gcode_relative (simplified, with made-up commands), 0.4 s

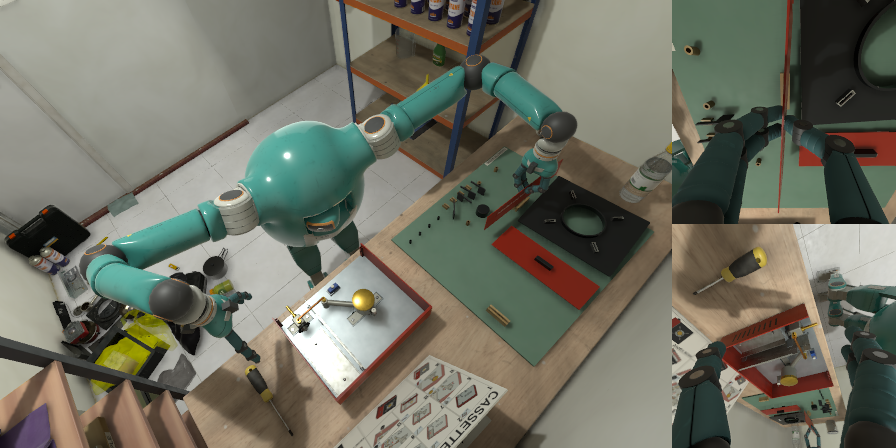R 364 -333 201, 7 25 -97, -98 20 -1, 126, tips 0 -75 145, 12 74 147, -12 74 147. L 404 524 106, -1 0 -100, 100 8 -1, 0, tips 0 6 144, 12 -6 146, -12 -6 146. Base. Camera 726 -192 972, -52 18 -83, 51 85 -13

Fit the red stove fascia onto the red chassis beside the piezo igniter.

T2 G91 G1 X-0.9 Y-87.1 Z30.6 A-0.3 B0.8 C-22.9 S0.0
